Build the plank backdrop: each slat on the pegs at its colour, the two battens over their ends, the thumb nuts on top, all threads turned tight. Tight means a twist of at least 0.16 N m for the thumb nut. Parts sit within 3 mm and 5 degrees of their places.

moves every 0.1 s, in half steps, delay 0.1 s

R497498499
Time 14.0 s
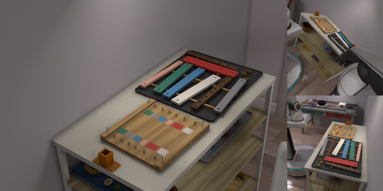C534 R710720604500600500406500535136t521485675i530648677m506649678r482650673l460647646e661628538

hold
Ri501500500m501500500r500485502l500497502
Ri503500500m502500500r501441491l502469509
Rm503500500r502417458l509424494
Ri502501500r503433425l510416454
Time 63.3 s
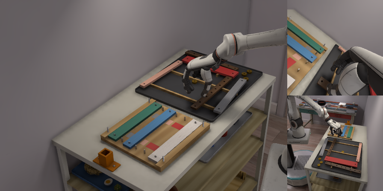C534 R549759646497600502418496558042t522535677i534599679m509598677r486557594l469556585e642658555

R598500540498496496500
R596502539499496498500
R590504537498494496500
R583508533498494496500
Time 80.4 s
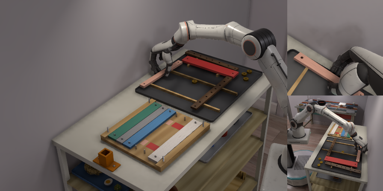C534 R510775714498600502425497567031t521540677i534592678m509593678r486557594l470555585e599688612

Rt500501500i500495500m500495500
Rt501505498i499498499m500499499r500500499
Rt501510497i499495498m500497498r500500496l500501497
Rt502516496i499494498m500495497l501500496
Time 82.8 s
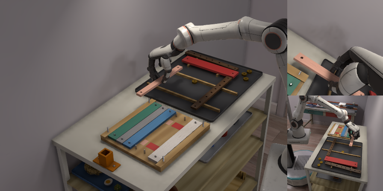C534 R507760671498600503425496566023t521544676i533588678m509588678r486560579l469560572e610667586

R494498395
R494498395
R494498396497498499500
R494498395
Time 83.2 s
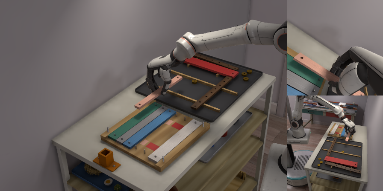C534 R505760648498600503424497565023t521544676i533588678m509588678r486560579l469560572e616662575

R494500395
R494500395
R494498395
R495498403497498499500
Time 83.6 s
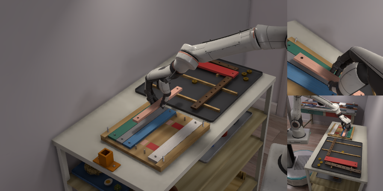C534 R504760621498600503424497565023t521544676i533588678m509588678r486560579l469560572e623659565

R494500416
R495504431
R497506445
R498510458
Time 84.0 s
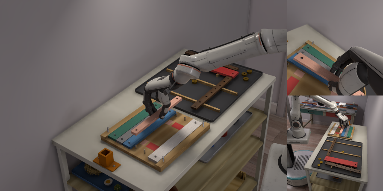C534 R503761606498600502423497564023t521544676i533588678m509588678r486560579l469560572e626659562

R497516467
R499524477
R500528489
R502522499
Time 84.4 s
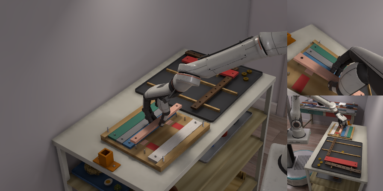C534 R502765600499600502423498564023t521544676i533588678m509588678r486560579l469560572e625659561

R503510501
hold
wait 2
Rt500513497i499492498r499501500
R502498504
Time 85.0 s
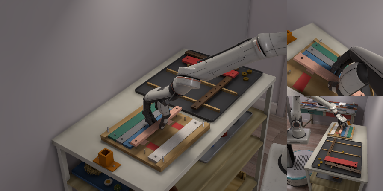C534 R502767600498600501423498564023t521544676i533588678m509588678r486560579l469560572e624659562

hold
hold
hold
R501506497499504503500
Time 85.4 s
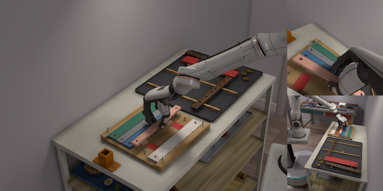C534 R502767600498600501423498564023t520543676i534587678m509588678r485561580l469560572e624659562

R500512496499506503500
R501512497
R500510500t502514496m499493497
R501510502
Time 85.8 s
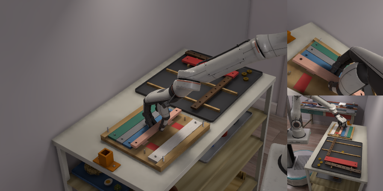C534 R502770599497600501425498566023t520543676i534587678m509588678r485561580l469560572e623659562

R503508501
hold
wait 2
Rt501507499i500497499m500497499
Rt500501500i500499500m500499500
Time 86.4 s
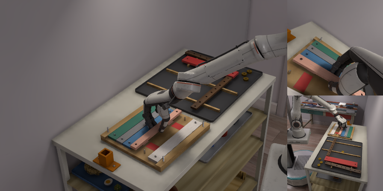C534 R502771599497600501425497566023t520543676i534587678m508588677r485561580l469560572e622659562

Rt500499500i500501500m500501500
Rt500499500i500502500m500502500
Rt500499500i500503500m500503500
R500500500t500498500i500503500m500503500
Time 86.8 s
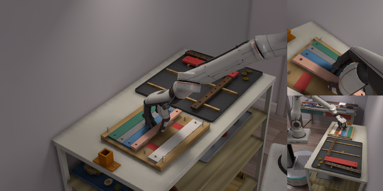C534 R502771599497600501425497566027t520541677i534588678m508590678r485561580l469560572e622659562

Rt501497500i500508500m500504500r500500504l501498504
Rt501497500i500509500r500498505l500498504
Ri500508500m500502500r500497510l501497508
Rl500499505
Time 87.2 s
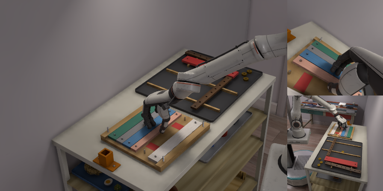C534 R502771599497600501425497566035t521538677i534595678m509594678r486560583l469558575e622659562

Rm500501501r500501505l500500504
Ri500498500m501502501r500500503l501500502
Ri500497500r500500503l501500502
Ri500497500l501500502
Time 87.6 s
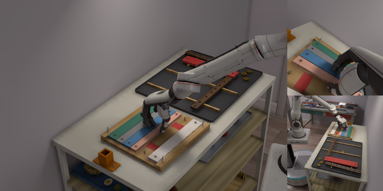C534 R502771599497600501425497566038t521538677i534599678m509594678r486558591l469557581e622659562

Ri500498500m500502500r500499502l500500502
R503488501t500494500i500505500m500508500r500499501
R503466501t500489500i500511500m500515500l501499501
R509450511t500487500i500513500m500513500l501499501
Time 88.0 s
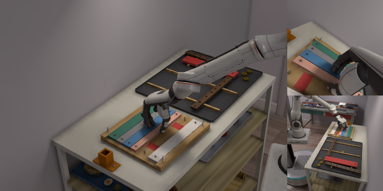C534 R502771599498600501425498566040t521536677i534597678m509598678r486557594l469556584e622659562

R520448533i500508500m500507500
R526458548498508501500
R529478549498520501500
R532492556499528498500
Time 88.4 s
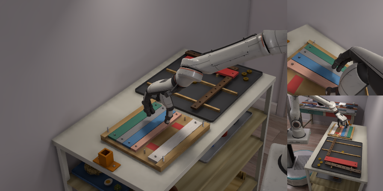C534 R505760606497600501427497568065t521524677i534609678m509610678r486557594l470555584e628658561

R538498571498532496500
R546498585499534498500
R550500592501534497500
R550500592501534497500
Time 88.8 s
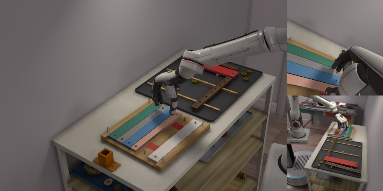C534 R513759621498600499445499583065t521523677i534609678m509610678r486557594l470555585e628658562

R552500595499534498500
R552498595501534497500
R551498594501534497500
R552500595501534497500
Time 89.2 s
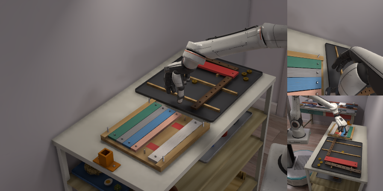C534 R524759641499600498467501595065t521523677i534609678m509610678r486557594l470555585e626659565

R552500595501534497500
R552500595501534497500
R552500595499534498500
R554500595499534498500
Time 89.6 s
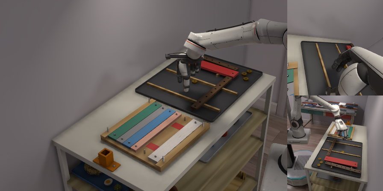C534 R535759662499600497492503600065t521523677i534609678m509610678r486557594l470555585e622660572

R552498595501534497500
R552498595502534499500
R552500595502534499500
R552500595499532498500
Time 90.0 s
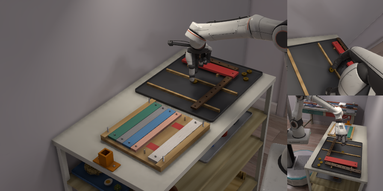C534 R546759683498600495518505598065t521523677i534609678m509610678r486557594l470555585e616664581

R551500594499532498500
R550500590502534499500
R547500583502534499500
R539500568500532500500
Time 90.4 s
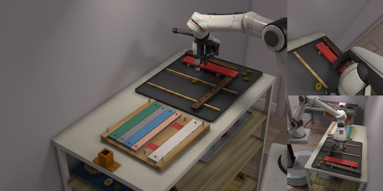C534 R558760704497600494542506590065t521523677i534609678m509610678r486557594l470555585e611670594

R530500553500530500500
R525506546502522499500
R526514548502510499500
R523524540
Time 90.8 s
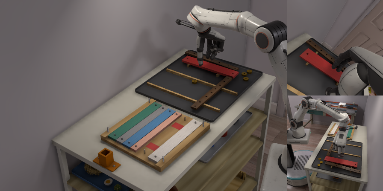C534 R565760717496600494561507579065t521523677i534609678m509610678r486557594l470555585e608678605

R512528519
R503524501
hold
R501500497
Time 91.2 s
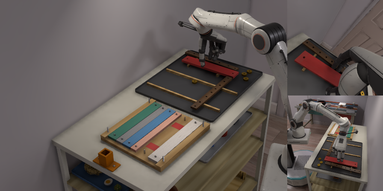C534 R568766723496600494562507578065t521523677i534609678m509610678r486557594l470555585e607681610

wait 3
R501496497
R500496496
hold
R500496496
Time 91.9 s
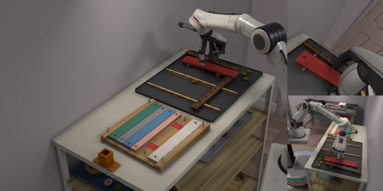C534 R568767723496600495561507579065t521523677i534609678m509610678r486557594l470555585e607681610

hold
hold
R500508500
R499518503
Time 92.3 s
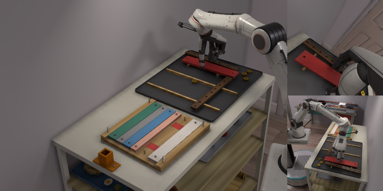C534 R567766723496600495561507579065t521523677i534609678m509610678r486557594l470555585e607681609

R500522500
R499516498
R497508493
R494502490
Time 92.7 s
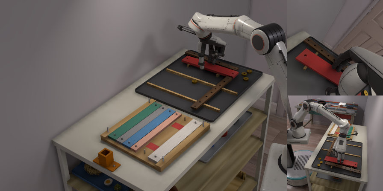C534 R567771723496600495561507579065t521523677i534609678m509610678r486557594l470555585e607682610

R492502486m500499500
R491500484
R493494488
R497488493m499499500
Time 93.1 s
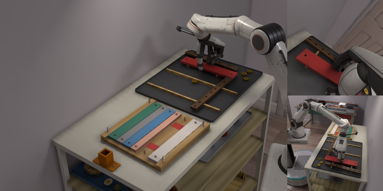C534 R565771720496600495562506579065t521523677i534610678m509609678r486557594l470555585e606681609

R505486502503498497500
R513490510507500495500
R515496515509500494500m500501500
R515502515508500493500
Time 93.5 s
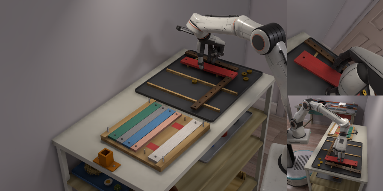C534 R567769722499600498561502579065t521523677i534610678m508609678r486557594l470555585e606681609

R510502509505500496500
hold
hold
R501498497
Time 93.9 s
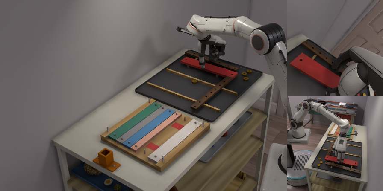C534 R568769724501600501561499579065t521523677i534610678m508610678r486557594l470555585e606681609

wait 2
R501508497
R501520497500498500500
R501524497
R502518499
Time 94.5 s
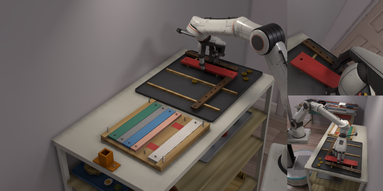C534 R568772724501600501561499579065t521523677i534610678m508610678r486557594l470555585e606682610

R502508499
R501502497
hold
hold
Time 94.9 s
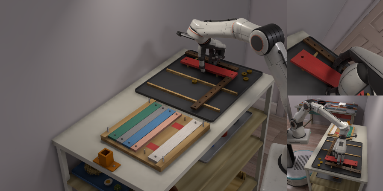C534 R568775724501600501561499580065t521523677i534610678m508610678r486557594l470555585e606682610

Rt501503500i500497500m501497500
Rt501509500i500492500m501492500
Rt500502500i500499500m500499500
Rt500505499i500498499m500498499r500500498l500500499
Rt500510498i500496499m500496499r500500496l501500496
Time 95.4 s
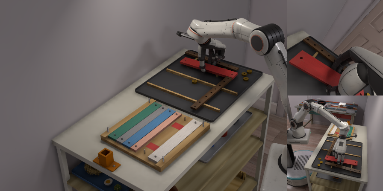C534 R568775724501600501561499580055t522528677i534604678m509605678r486557594l470555585e606682610

Rt501516497i499492499m500492498r500500496l501501496
Rr500500496l501501496
Ri499493499r500500496l501501496
R502496499r500501496
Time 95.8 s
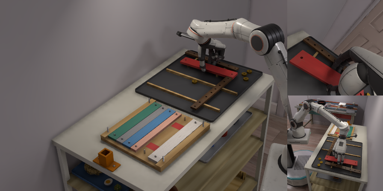C534 R568775724501600501561499580051t522531676i533604678m509604677r486557590l470556580e606682610

Rr500501496l500501497
Rr500501496l500501497
hold
R501492497r500501496l500501497
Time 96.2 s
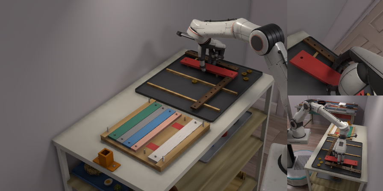C534 R568775725501600501561499580051t522531676i533603678m509604677r486557584l470558576e606682610

R501474497
R500452494
R493438477r499502499l500501499
R483436459500498500500
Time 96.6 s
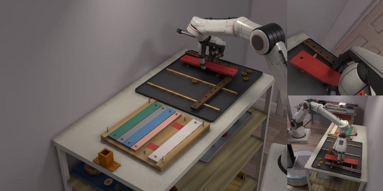C534 R568770724501600501561499580051t522531676i533603678m509604677r486558581l469559573e606681609

R479452448500488500500
R477476443500478500500m499493499r500502499
R471490430500470500500
R465494415500466500500
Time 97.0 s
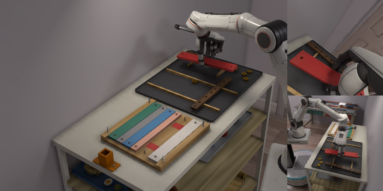C534 R564760714501600501553498585051t522531676i533603678m509604677r486560580l469560572e609674600

R461496404500466500500
R458498398498466501500
R458498398498466501500
R459498400498468501500
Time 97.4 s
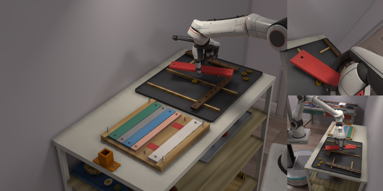C534 R555760694501600502529498596051t522531676i533603678m509604678r486561579l469560572e615665585

R457498399498466501500
R457498399498466501500
R457498399498466501500
R457498399498466501500
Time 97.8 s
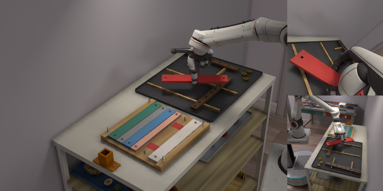C534 R545760672501600503504497600051t522531676i533603678m509604678r486561579l469560572e622660573

R457498399496466502500
R457498399496466502500
R457498401496468502500
R457498401497468499500
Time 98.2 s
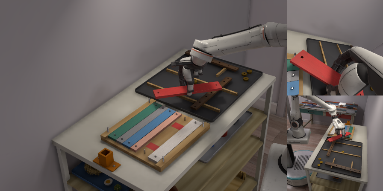C534 R535760649500600503478497597051t522531676i533603678m509604678r486561579l469560572e630658564

R457498401496466500500
R455498400496466502500
R455498400496466502500
R455498400496466502500t500513498
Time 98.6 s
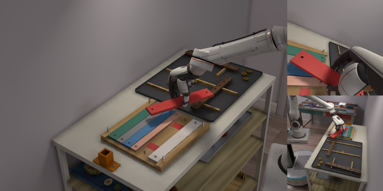C534 R526760627500600503454498589051t522531676i533603678m509604678r486561579l469560572e635658560

R459498404496466502500
R461498410496464502500
R469498435498468501500
R477500455498472501500
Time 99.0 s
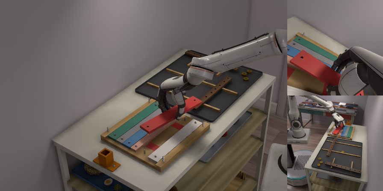C534 R517760606499600502433498574051t521531676i533603678m509604678r486561579l469560572e637658559

R484502466496484502500
R485504467496494502500
R485514467
R488522475
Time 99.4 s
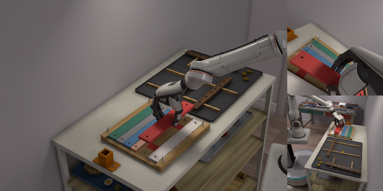C534 R512761596499600502423498564051t521531676i533603678m509604678r486561579l469560572e636658559

R494528485
R498526496
R500518500
hold
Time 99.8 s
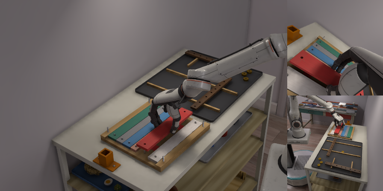C534 R510767592499600501423499564051t521531676i533603678m509604678r486561579l469560572e633658560

hold
R503496501
hold
hold
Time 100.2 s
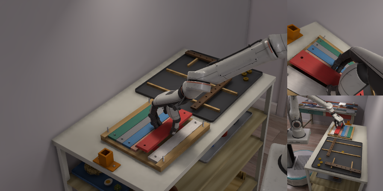C534 R511768592499600501423499564051t521531676i533603678m509604678r486561579l469560572e632658560

hold
hold
R501498502
R502500504
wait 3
R501500497502502499500
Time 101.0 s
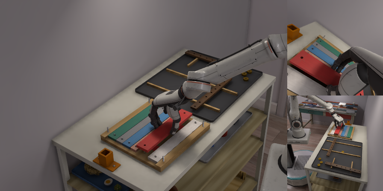C534 R511768593499600501423499564051t521531676i533603678m509604678r486561579l469560572e632658560

R500504496502504499500
R500508496
R502510499
R503510501
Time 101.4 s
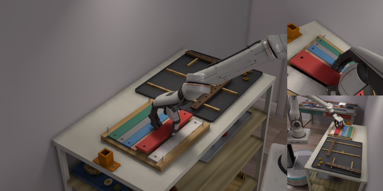C534 R510769592499600502424498565051t521531676i533603678m509604678r486561579l469560572e631658560

R501508502
R500504500
hold
hold
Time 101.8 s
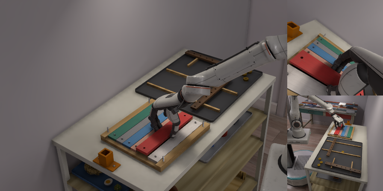C534 R510771592499600502424498565051t521531676i533603678m509604678r486561579l469560572e630658560

R503500501
Rt500510498i500495499m500495498
Rt500503500i500498500m500498500
Rt500499500i500501500m500501500
Rt500499500i500501500m500501500
Rt500498500i500502500m500502500
Rt500497500i500502500m500502500
